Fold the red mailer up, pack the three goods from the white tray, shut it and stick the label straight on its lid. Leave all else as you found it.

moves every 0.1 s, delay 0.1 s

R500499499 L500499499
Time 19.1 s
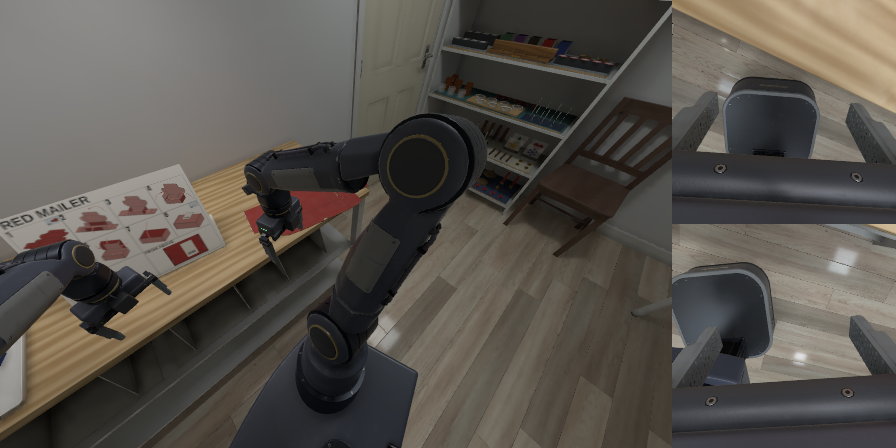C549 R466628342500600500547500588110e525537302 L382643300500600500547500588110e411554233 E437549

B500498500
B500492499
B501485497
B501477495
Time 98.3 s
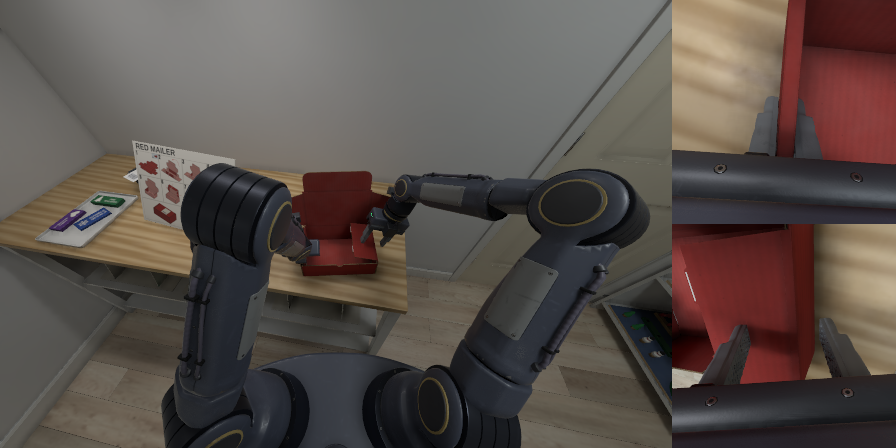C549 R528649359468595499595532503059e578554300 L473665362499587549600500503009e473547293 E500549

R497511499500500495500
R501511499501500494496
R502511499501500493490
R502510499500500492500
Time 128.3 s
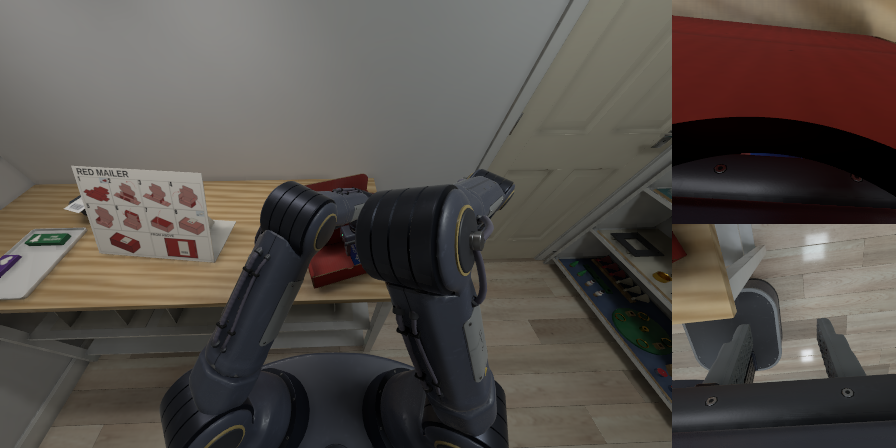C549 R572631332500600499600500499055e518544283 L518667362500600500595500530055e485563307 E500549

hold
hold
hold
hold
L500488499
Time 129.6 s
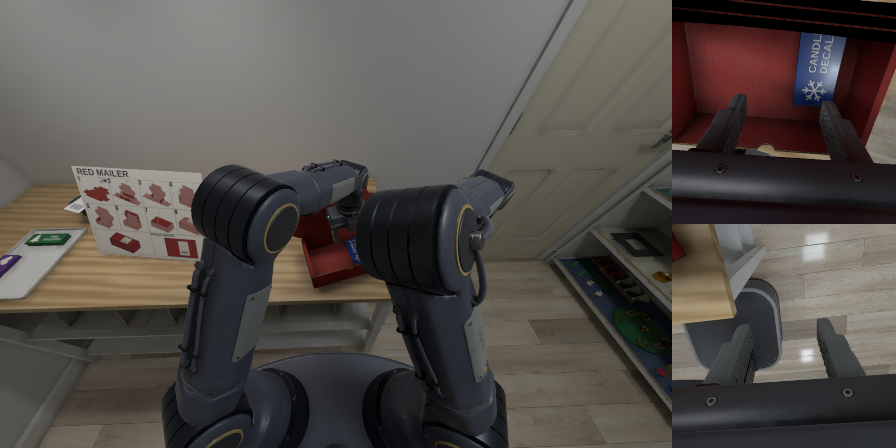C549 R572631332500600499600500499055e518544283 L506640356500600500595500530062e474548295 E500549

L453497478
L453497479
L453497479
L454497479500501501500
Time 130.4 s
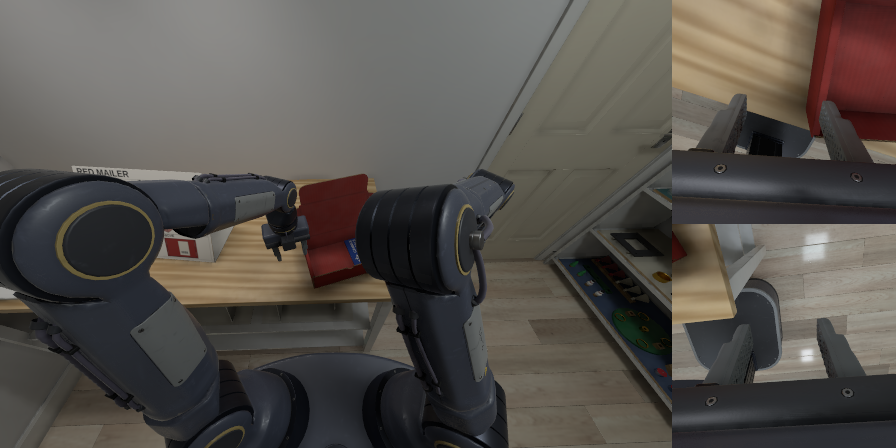C549 R572631332500600499600500499055e518544283 L466638339500600501596500529062e446536278 E500549

L454497479499501500500
L465497484
L483498491
hold
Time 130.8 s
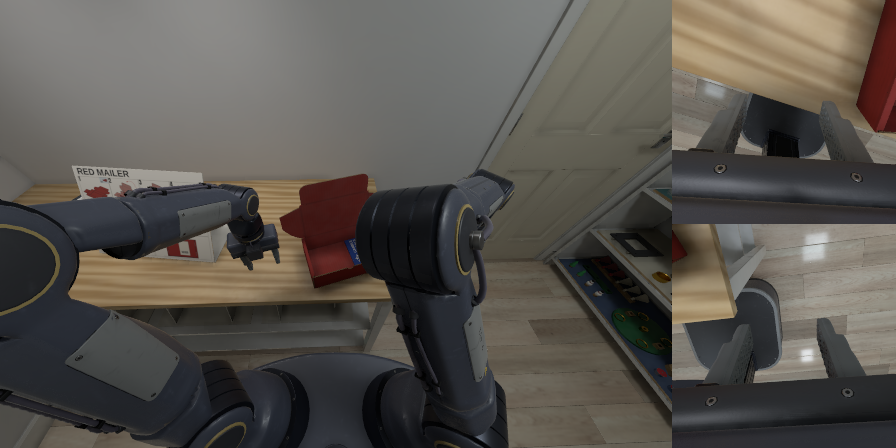C549 R572631332500600499600500499055e518544283 L449637332501600500596499528062e434535269 E500549

hold
hold
hold
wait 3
B500501500
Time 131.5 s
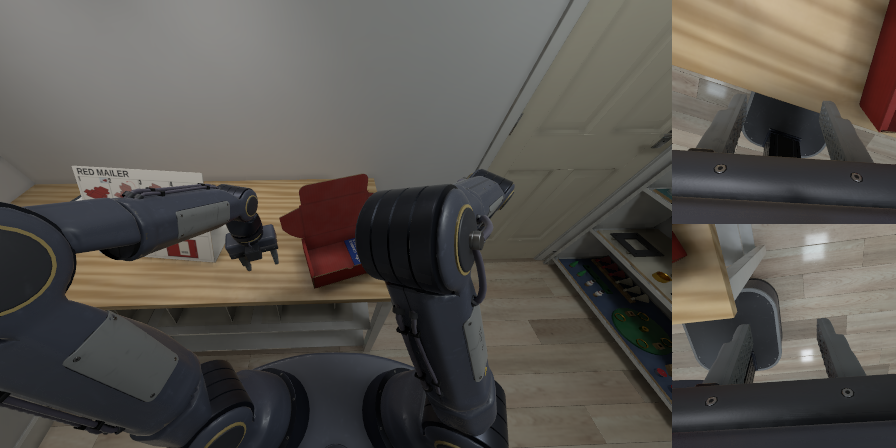C549 R572631332500600499600500499055e518544283 L449637332500600500596500528062e433535269 E500549

B500506500
B500514500
B500522501
B500530501
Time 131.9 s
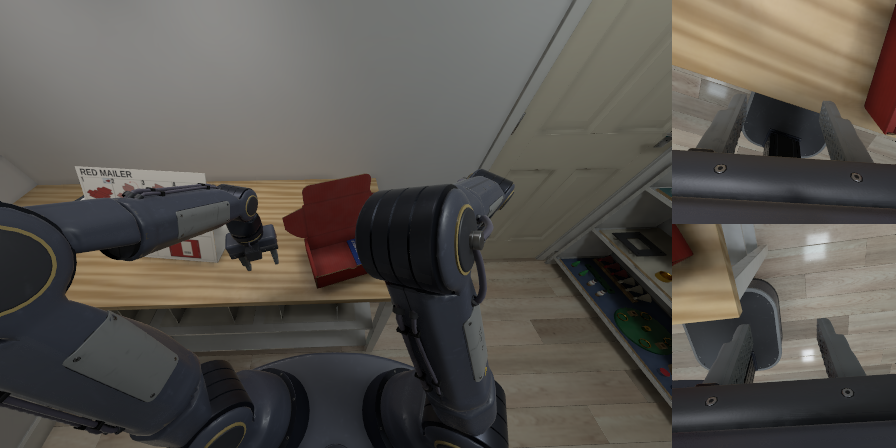C549 R571631332500600499600500499055e518544283 L449637332500600500596500528062e434535269 E500549

B500536501
B501542501
B501548501
B500553501
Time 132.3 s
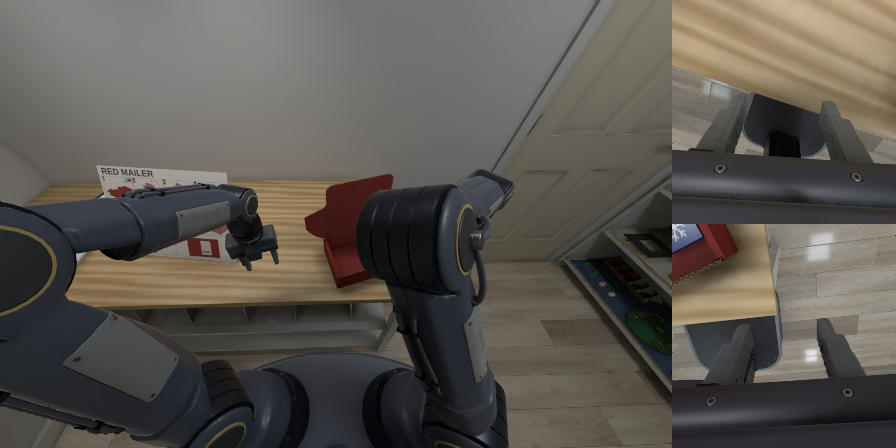C549 R572631332500600500600500499055e520544283 L449637332500600500596500528062e436535269 E500549

B500558502
B500562502
B500567502
B501570502
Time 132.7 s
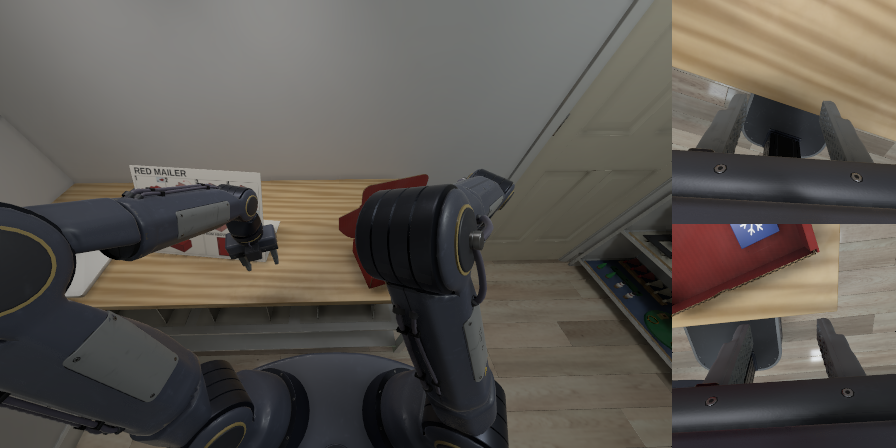C549 R572631332500600499600500499055e521544283 L449637332500600500596500528062e437535269 E500549

B501572502
B500573502
B500572502
B501570502
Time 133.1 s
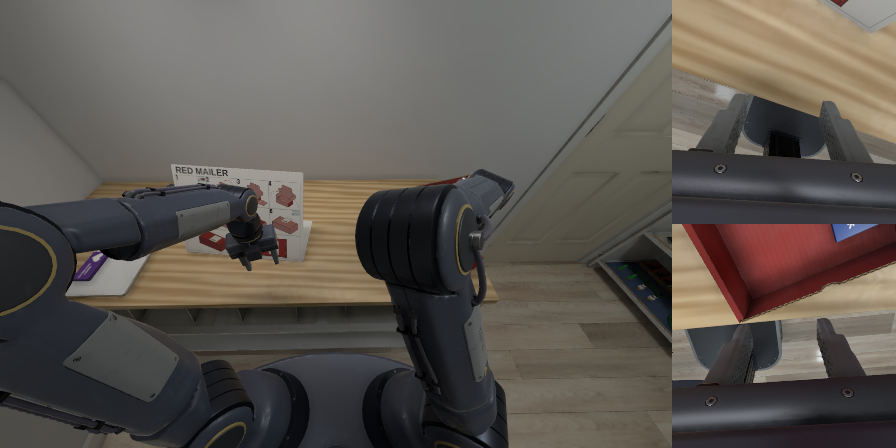C549 R572631332500600499600500499055e522544283 L449637332500600500596500528062e438535269 E500549

B501570502
B500568502
B500566502
B500562502
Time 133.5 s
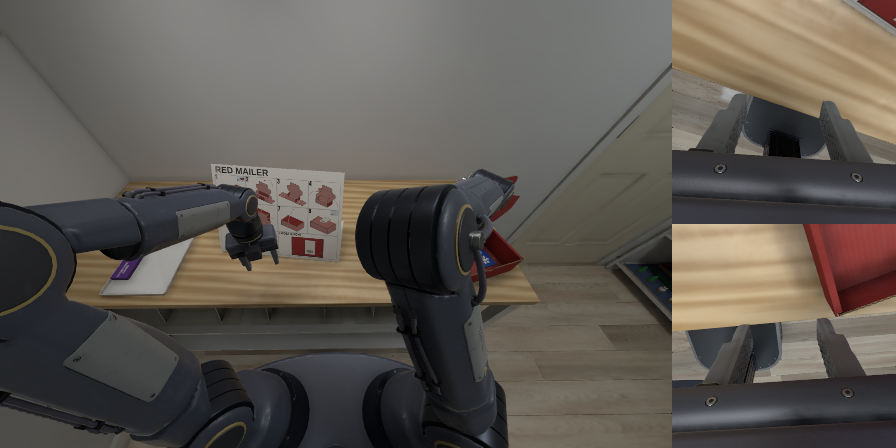C549 R572631332500600499600500499055e522544283 L449637332500600500596500528062e437535269 E500549

B501555501
B501551501
B500545501
B500539501
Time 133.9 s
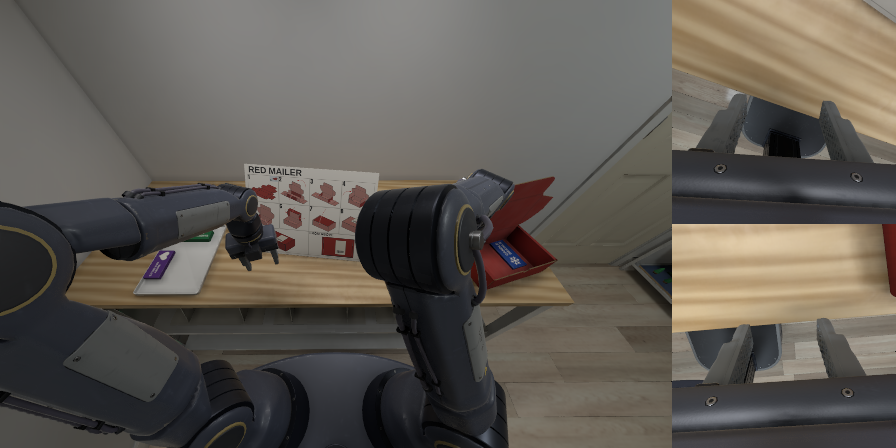C549 R572631332500600499600500499055e521544283 L449637332500600500596500528062e436535269 E500549

B500532501
B500526501
B500519501
B500511500
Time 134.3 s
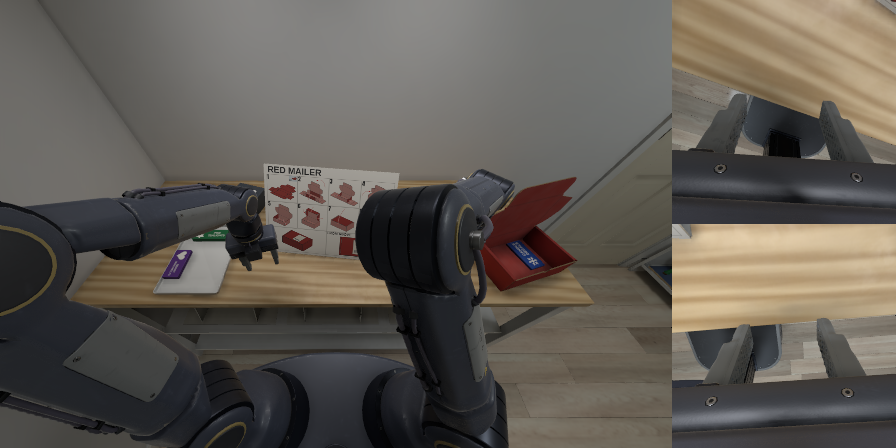C549 R572631332500600499600500499055e519544283 L449637332500600500596500528062e435535269 E500549

hold
hold
hold
hold
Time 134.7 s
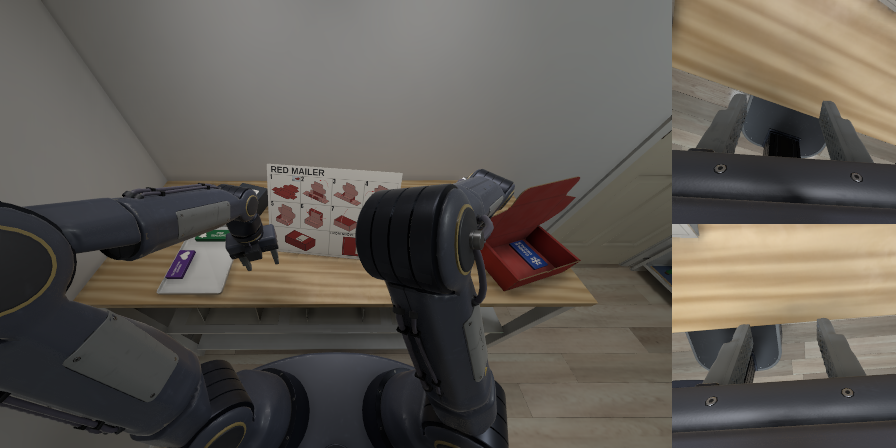C549 R572631332500600499600500499055e518544283 L449637332500600500596500528062e433535269 E500549

L482499504500492500500
L465499509500484500500
L459500510500482500500
L460500510500482500500
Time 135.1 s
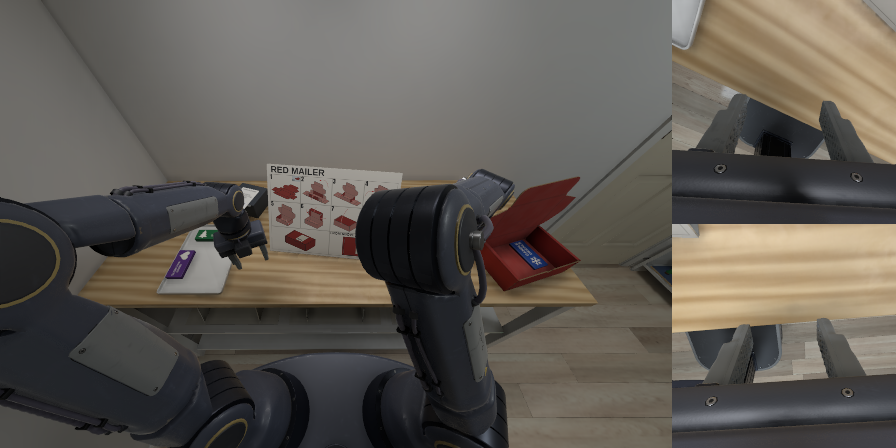C549 R572631332500600499600500499055e518544283 L439637335500600500591500542062e433535270 E500549

L460499510500482500500
L458499511500481501500
L461500513500481501500
L462500516501481501500
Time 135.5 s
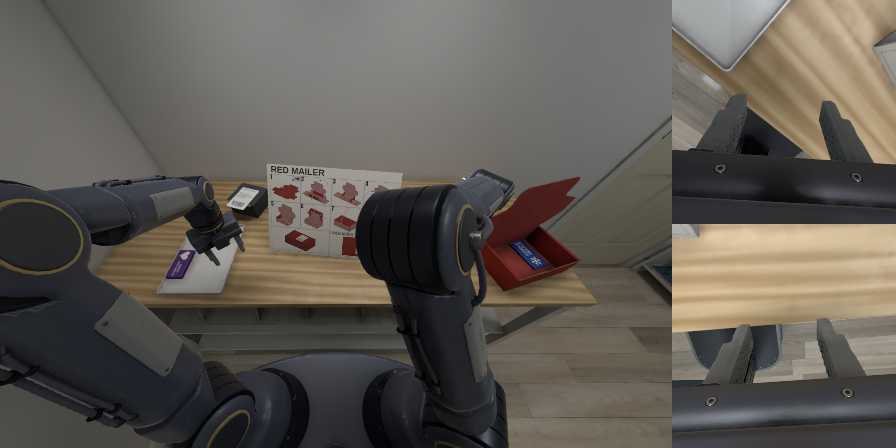C549 R572631332500600500600500499055e518544283 L422637340500600499576500565062e432536274 E500549

L465501519501482500500
L468502522500482500500
L471503526500482500500
L473503530501482501500
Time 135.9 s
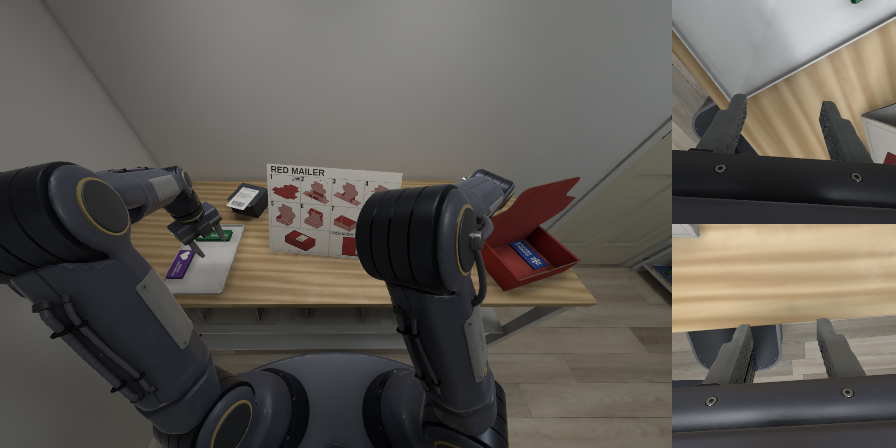C549 R572631332500600500600500499055e518544283 L407638349500600499554500584062e433540285 E500549

L475503532501481501500
L477503533500481500500
L478504534500482500500
L477504535501482501500
